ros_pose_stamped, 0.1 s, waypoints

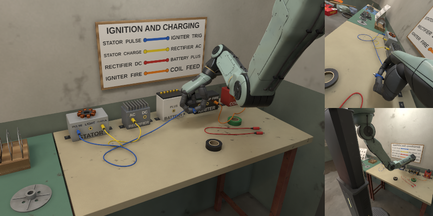R 586 -111 78, -15 3 -99, 42 91 -3, 0, tips 23 43 127, 25 66 130, 8 54 76, -13 51 67. Base. Camera -225 502 562, 79 -45 -42, -49 -87 1
pose: {position: {x: 0.5864, y: -0.1114, z: 0.0776}, orientation: {x: -0.214, y: -0.974, z: -0.001, w: 0.077}}
gripper: {position: 0.0000}
thumb: {thumb_x: 0.0230, thumb_y: 0.0432, thumb_z: 0.1273}
index: {index_x: 0.0247, index_y: 0.0663, index_z: 0.1304}
middle: {middle_x: 0.0082, middle_y: 0.0538, middle_z: 0.0756}
ring: {ring_x: -0.0134, ring_y: 0.0510, ring_z: 0.0672}
base: {forward: 0.0000, left: 0.0000, turn_left: 0.000}

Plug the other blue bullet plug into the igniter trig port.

pose: {position: {x: 0.5862, y: -0.1173, z: 0.0772}, orientation: {x: -0.348, y: -0.933, z: -0.009, w: 0.089}}
thumb: {thumb_x: 0.0258, thumb_y: 0.0654, thumb_z: 0.1135}
index: {index_x: 0.0301, index_y: 0.0435, index_z: 0.1142}
middle: {middle_x: 0.0082, middle_y: 0.0538, middle_z: 0.0763}
ring: {ring_x: -0.0134, ring_y: 0.0510, ring_z: 0.0671}
base: {forward: -0.0002, left: 0.0000, turn_left: 0.001}
